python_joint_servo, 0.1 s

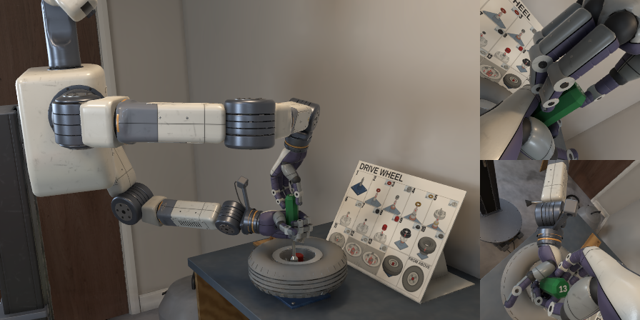R joints 88 29 -96 84 104 -74 -59, 550 -98 1108, 12 -32 -94, -35 87 -34, 39, tips 15 20 124, 21 74 125, 4 73 125, -13 74 121, -28 76 109. L joints 17 3 -45 82 -25 -7 130, 566 -156 1053, 23 -97 -3, -97 -23 5, 10, tips 15 -7 125, 19 -32 83, 6 -33 82, -9 -30 79, -18 -32 71. Torso joints 879. Base. Camera 85 -1429 1562, 24 94 -24, 96 -26 -6
right.servo_j([1.532, 0.500, -1.670, 1.458, 1.810, -1.298, -1.038])
right.gripper.move(0.039)
right.move_thumb(0.015, 0.020, 0.124)
right.move_index(0.021, 0.074, 0.125)
right.move_middle(0.004, 0.073, 0.125)
right.move_ring(-0.013, 0.074, 0.121)
right.move_little(-0.028, 0.076, 0.109)
left.servo_j([0.297, 0.046, -0.783, 1.425, -0.430, -0.116, 2.268])
left.gripper.move(0.010)
left.move_thumb(0.015, -0.007, 0.125)
left.move_index(0.019, -0.032, 0.083)
left.move_middle(0.006, -0.033, 0.082)
left.move_ring(-0.009, -0.030, 0.079)
left.move_little(-0.018, -0.032, 0.071)
torso.move(0.879)
base.move(0.000, 0.000, 0.000)

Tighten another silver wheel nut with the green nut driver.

right.servo_j([1.513, 0.446, -1.648, 1.397, 1.836, -1.459, -1.559])
right.move_thumb(0.016, 0.019, 0.124)
right.move_ring(-0.013, 0.075, 0.121)
left.servo_j([0.294, 0.043, -0.780, 1.418, -0.432, -0.110, 2.266])
left.move_index(0.020, -0.032, 0.083)
left.move_little(-0.018, -0.032, 0.072)
torso.move(0.881)
